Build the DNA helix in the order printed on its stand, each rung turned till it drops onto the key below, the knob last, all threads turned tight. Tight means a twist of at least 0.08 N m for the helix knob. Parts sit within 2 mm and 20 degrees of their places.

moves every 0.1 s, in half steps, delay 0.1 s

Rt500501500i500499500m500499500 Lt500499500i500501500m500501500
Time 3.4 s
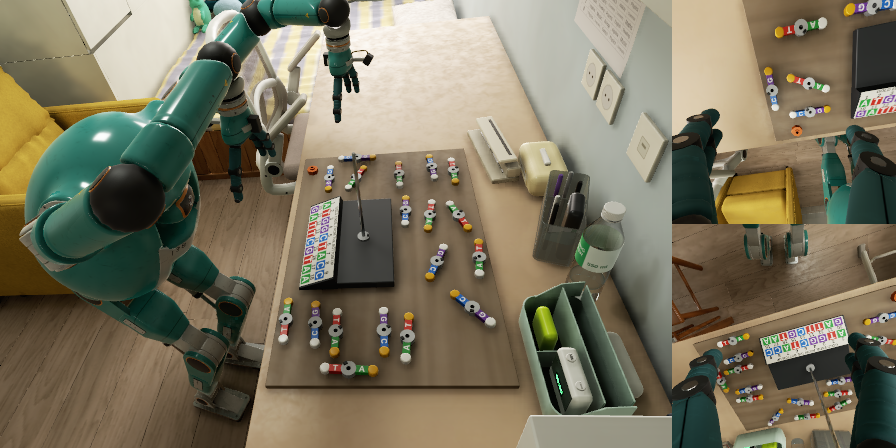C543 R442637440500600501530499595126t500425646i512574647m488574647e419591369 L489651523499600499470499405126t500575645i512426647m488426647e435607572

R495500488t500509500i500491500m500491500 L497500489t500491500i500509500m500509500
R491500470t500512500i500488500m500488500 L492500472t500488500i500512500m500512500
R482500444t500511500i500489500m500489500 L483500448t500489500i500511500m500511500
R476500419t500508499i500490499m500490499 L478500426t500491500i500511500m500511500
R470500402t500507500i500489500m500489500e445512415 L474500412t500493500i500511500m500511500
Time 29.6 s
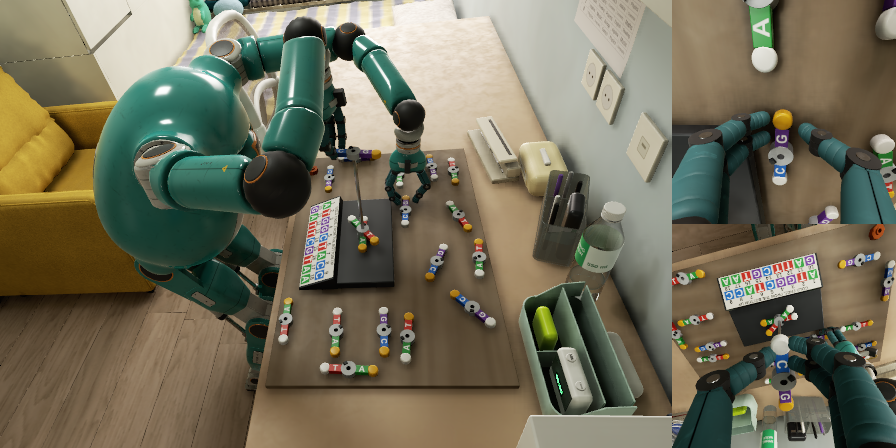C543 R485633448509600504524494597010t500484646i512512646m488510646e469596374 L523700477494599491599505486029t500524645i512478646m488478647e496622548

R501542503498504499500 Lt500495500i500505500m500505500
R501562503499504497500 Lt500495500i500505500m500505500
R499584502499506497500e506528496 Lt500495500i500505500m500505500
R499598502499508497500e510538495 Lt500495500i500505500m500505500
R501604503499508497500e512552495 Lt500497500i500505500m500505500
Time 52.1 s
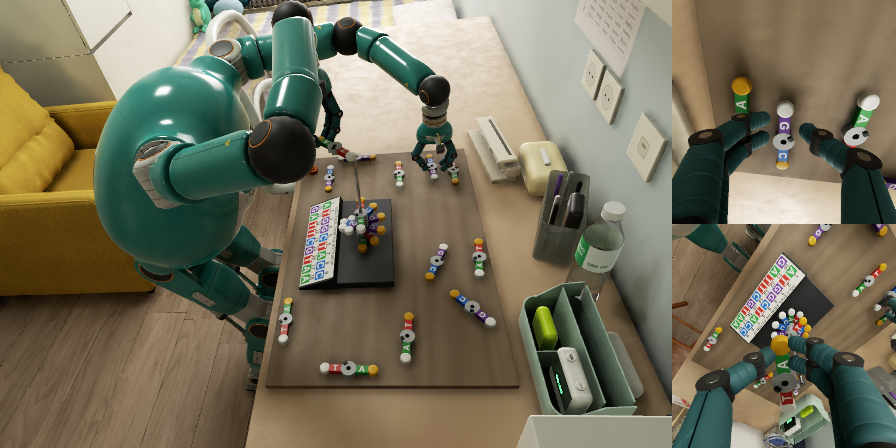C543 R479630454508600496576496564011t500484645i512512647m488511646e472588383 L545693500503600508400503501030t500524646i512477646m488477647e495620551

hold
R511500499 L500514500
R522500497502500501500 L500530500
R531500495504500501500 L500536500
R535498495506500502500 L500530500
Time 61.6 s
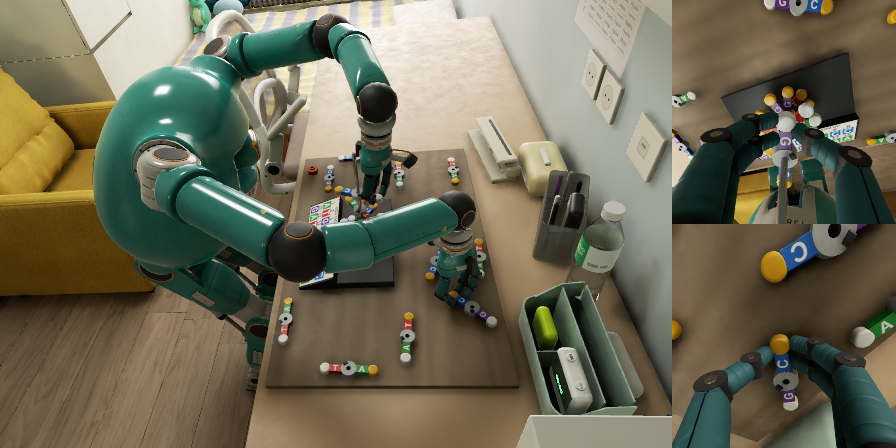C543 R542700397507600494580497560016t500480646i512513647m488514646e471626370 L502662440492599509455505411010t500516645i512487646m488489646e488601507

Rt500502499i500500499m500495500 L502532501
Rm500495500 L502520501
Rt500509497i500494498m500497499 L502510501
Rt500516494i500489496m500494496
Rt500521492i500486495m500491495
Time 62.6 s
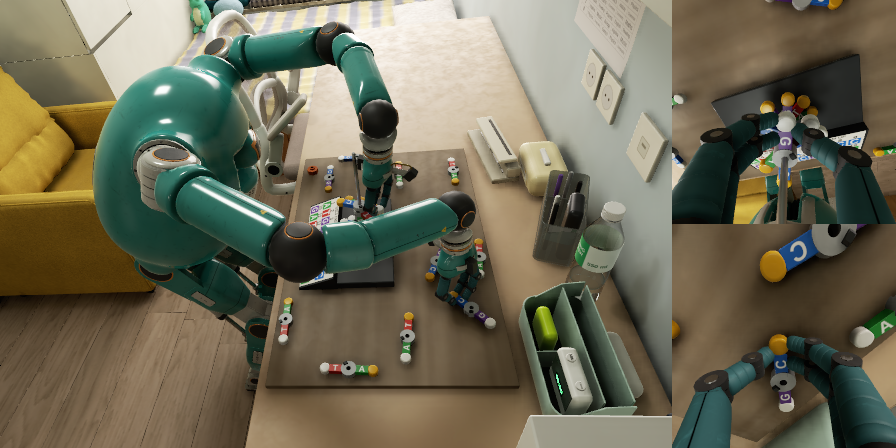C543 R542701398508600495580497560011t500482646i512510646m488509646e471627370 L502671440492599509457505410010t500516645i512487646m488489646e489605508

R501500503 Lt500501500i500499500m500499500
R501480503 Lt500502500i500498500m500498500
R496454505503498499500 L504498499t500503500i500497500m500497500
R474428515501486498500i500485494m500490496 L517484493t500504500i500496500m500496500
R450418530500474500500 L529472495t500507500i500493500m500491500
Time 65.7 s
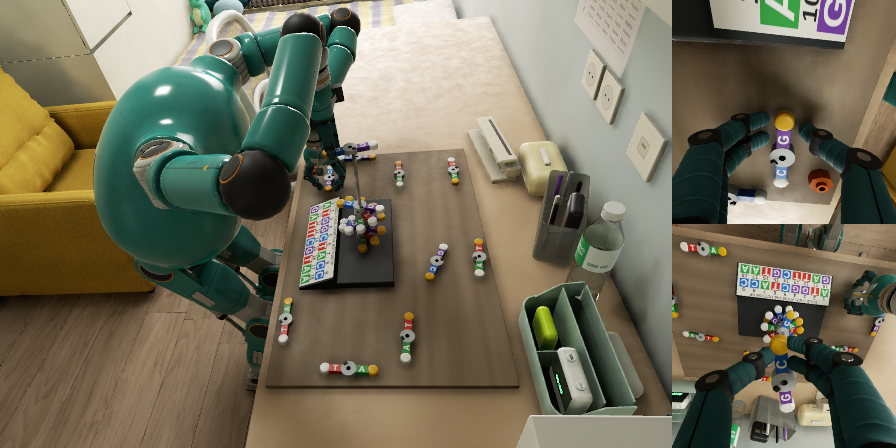C543 R483630443506600506489495599010t500483646i512510646m488510646e463591369 L470700500503600509400503507029t500524645i512477646m488477646e493616561

R503506503
R503508499
R501508498
R498510499
R498510499
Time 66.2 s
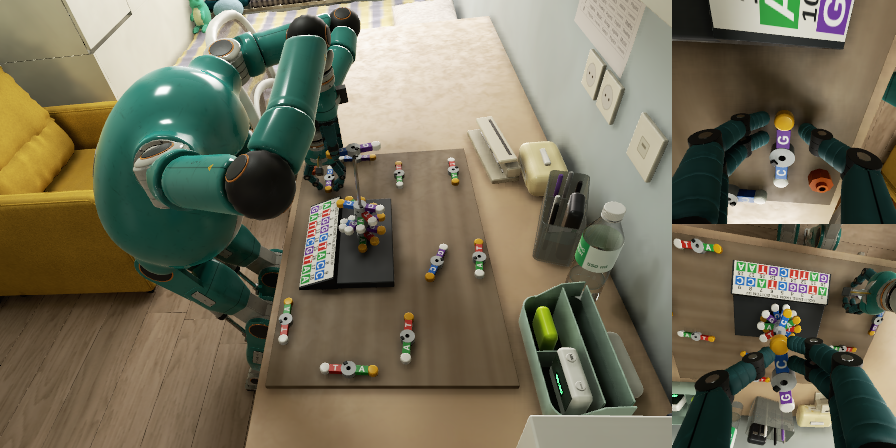C543 R484632444505600507489494599010t500483646i512510646m488510646e464592370 L470700500503600509400503507029t500524645i512477646m488477646e493616561

R500506500 Lt500501501
hold
hold
R500512500500498500500 Lt500497500i500504500m500504500
R498526499 Lt500495500m500505500
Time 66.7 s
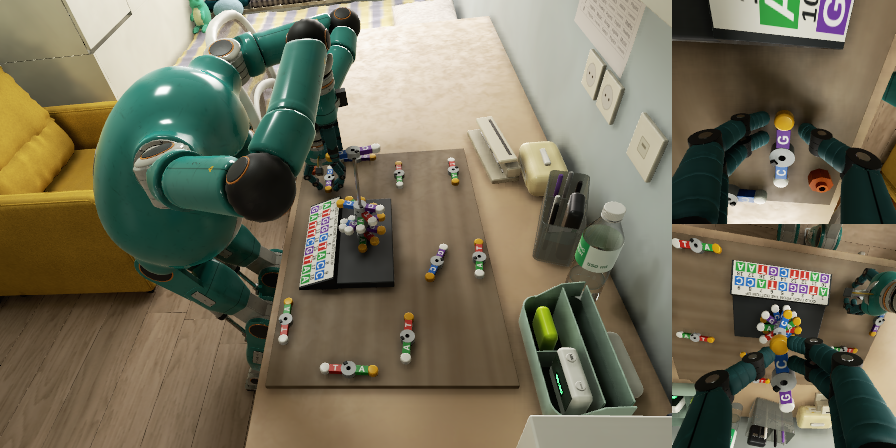C543 R484633444505600507490494599010t500483646i512510646m488510646e464593370 L470700500503600509400503507029t500524645i512477646m488477646e493616561

R501538498500496500500t500516494i500483492m500491497 Li500504500
R501550498500494500500 Lt500495500i500505500m500505500
R501570496501492498500e499528485 Lt500495500m500505500
R500602494499492497500t500517493i500486495m500490496e501540484 Lt500494500i500505500m500505500
R502598494501492496500i500493498m500493497e502542488 Lt500494500i500505500m500505500
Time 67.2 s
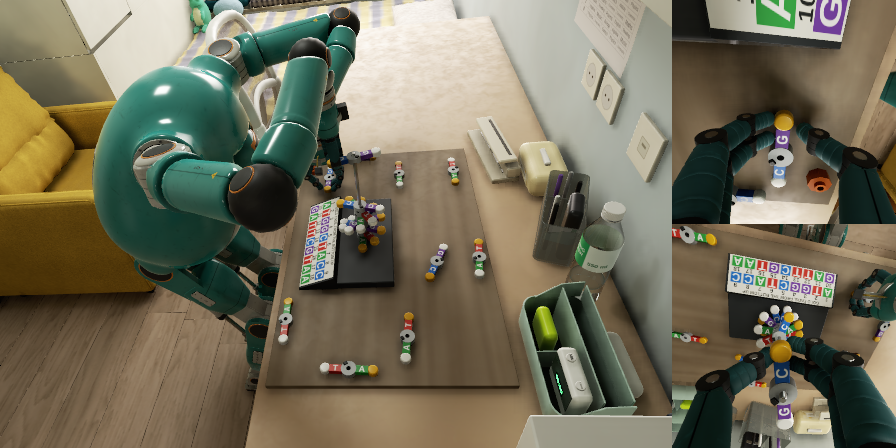C543 R484644444506600507485494599000t500490643i512503643m488506645e465598368 L470700500503600509400502507021t500521646i512483646m488483647e493616561

R501584496501490498500t500508497i500495499m500495498e502538486 Li500505500m500505500
R501564498501492498500t500497504i500503504m500502503 Lt500493499i500505500m500505500
R501544498 Lt500495499i500505500m500501500
R503528499500498500500t500499503m500501503 Lt500496499i500501500m500501500
R502518501t500503501 Lt500490496i500504498m500505498
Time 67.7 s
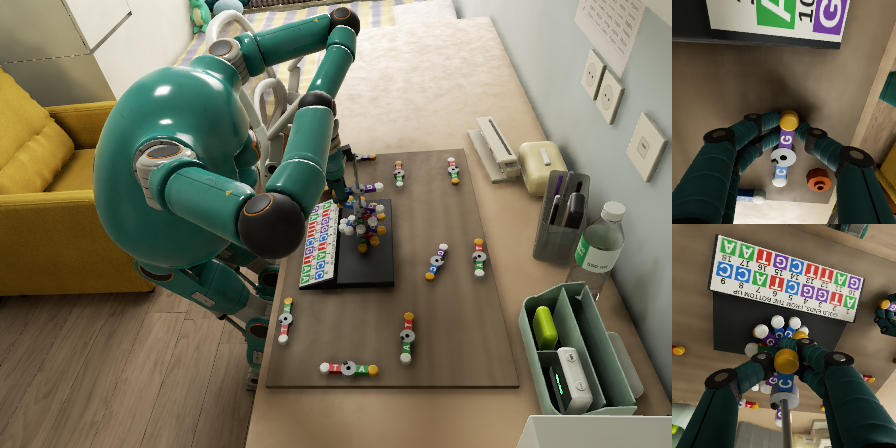C543 R484665443508599508478494597000t500492645i512503646m488504646e465607365 L470700500503600509400502507014t500520647i512489647m488489647e493616561

Rt500506497i500496498m500496498 Lt500484494i500508496m500510496
R500502500t500512494i500491496m500491496 Lt500480492i500511495m500512495
Rt500515492i500486494m500487494 Li500511495
Rt500512494i500489495m500490495
Lt500482493
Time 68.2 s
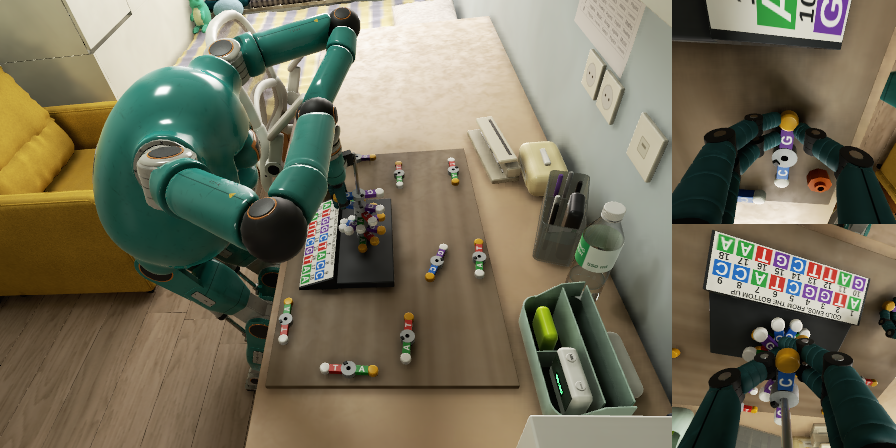C543 R484668443508599508478494597000t500495644i512501646m488502646e466609365 L470700500503600509400502507011t500518646i512490646m488490646e493616561

hold
Rt500509496i500492497m500493497
Rt500503499i500497499m500498499
Rt500499500i500501500m500501500
Rt500498500i500502500m500502500
Rt500497500i500503500m500503500
Rt500496500i500504500m500504500
Rt500487500i500512500m500514500
Rt500484500i500518500m500517500
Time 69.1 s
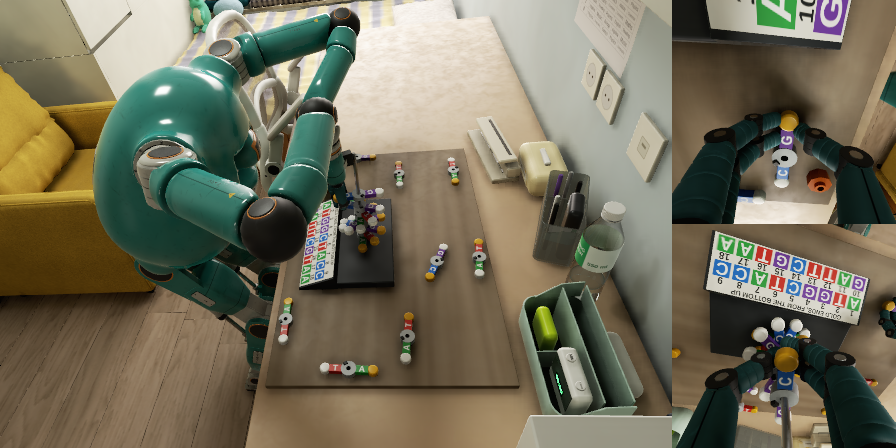C543 R484668443508599508478494597000t500492645i512505646m488506646e466609365 L470700500503600509400502507011t500518646i512490646m488490646e493616561

Rt500487501
hold
Rm500504501
hold
hold
hold
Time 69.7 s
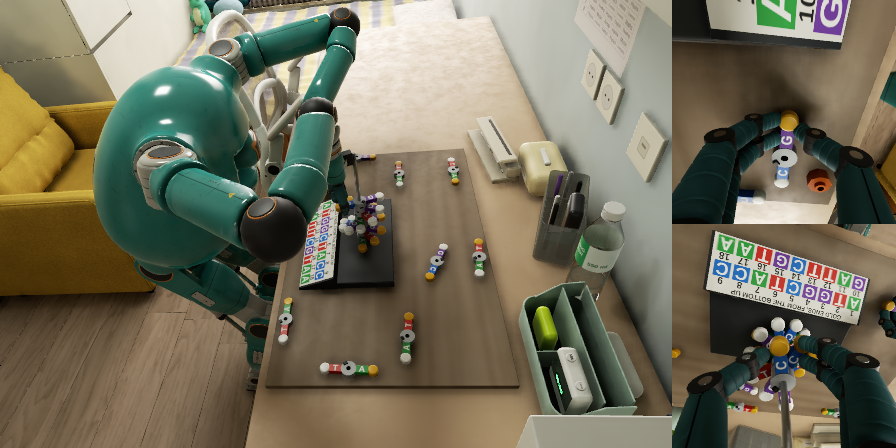C543 R484668443508599508478494597029t500476646i512522646m488523647e466609365 L470700500503600509400502507011t500518646i512490646m488490646e493616561

hold
R503502499 L504500499
L504480499
R498500499 L502456494500502500500
R482486496 L504432476500506500500
R468476488500496500500 L506418454500512500500t500484494i500513495
R461482464500484500500 L509412433500516500500
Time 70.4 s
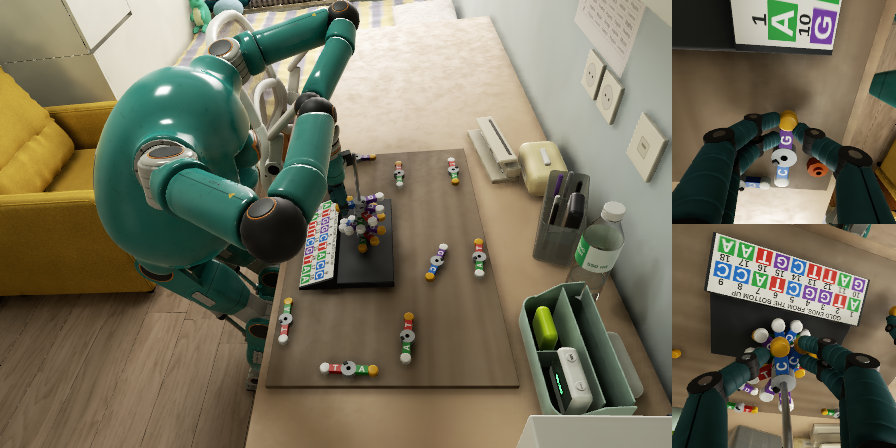C543 R483667443507599508478494597029t500476646i512522646m488523647e465608364 L471691498503600509400503509010t500517646i512489646m488490646e492611560

R459498438500468500500 L509410421500518500500e502442434
R462520414500454500500 L510410415500520500500e497442425
R467534407499448502500 L509414419503520499500
R478528430500458500500e413514451 L506438441500514500500
R486518458498472499500e451536470 L505464466500508500500
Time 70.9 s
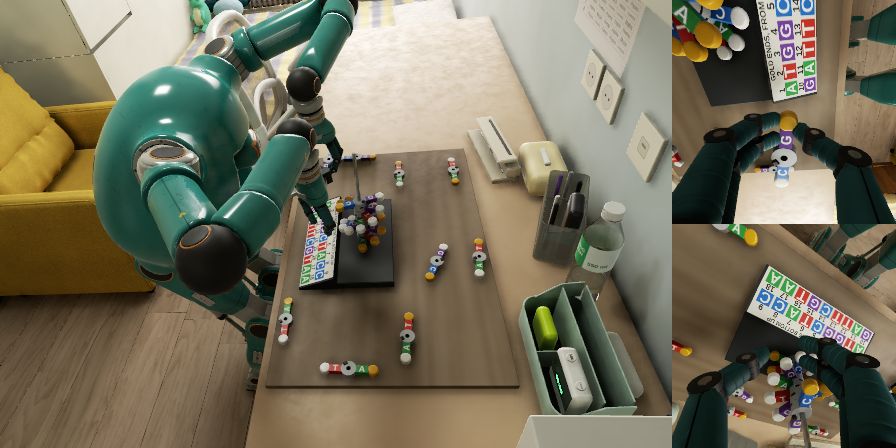C543 R473668425505599510448494585029t500476646i512522646m488523647e444606349 L473667477505599509404503526010t500517646i512489646m488490646e492596543

R491512470498480499500e470546482 L505474478500506500500
R490512472497482501500e472538483 L503474478500506500500
R489512469498484499500e465518485 L504474476500506500500
R488512471500484500500e459504485 L504476476500504500500
R489512469500482500500e457488490 L504472474498506499500
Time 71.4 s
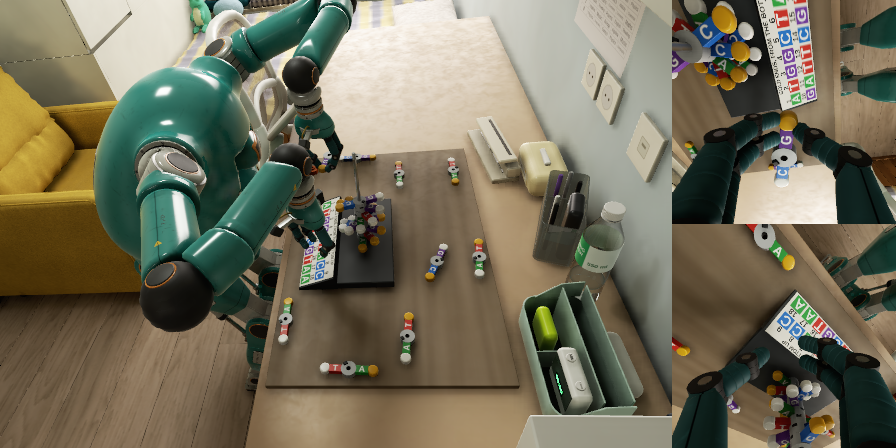C543 R469672415503599510431495572029t500476646i512522646m488523647e432615343 L474658469505600508406502533010t500517646i512489646m488490646e491592536

R482518465500476500500e446478491 L503470470500508500500
R476520457500472500500e430440496 L506458462500508500500
R472522451500470500500 L505454458500510500500
R474522452500468500500 L505454458500510500500
R469524452500466500500e464358566 L506452456500510500500
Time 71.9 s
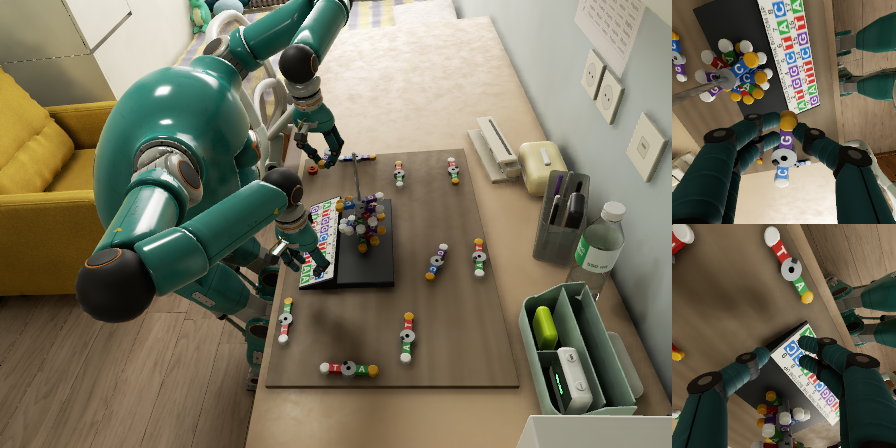C543 R464677404502599511416496554029t500476646i512522646m488523647e416600343 L475648459506600508408502540010t500517646i512489646m488490646e489588528

R466526449500466500500e483360587 L506450454500512500500
R465524447498464499500e496396578 L505446451500512500500
R462528442499460497500e488450543 L508448444501512498500
R454536433501454498500e472494502 L509448432499512497500
R461542445500462500500e482516484 L507466433500510500500
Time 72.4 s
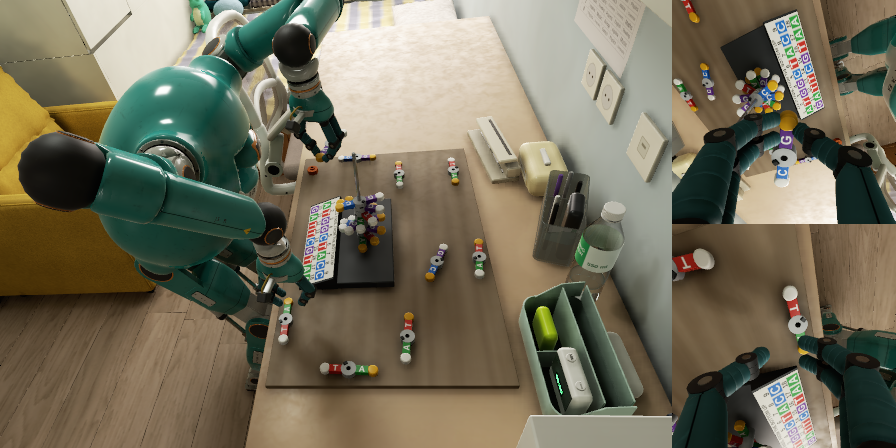C543 R454684389499600509403497523029t500476646i512522646m488523647e410571360 L477634446507600507413502550010t500517646i512489646m488490646e484583516

R479544472500480500500 L506490443
R494534492500492500500 L507504464
R501514498 L504504487
hold
L499500502498500499500
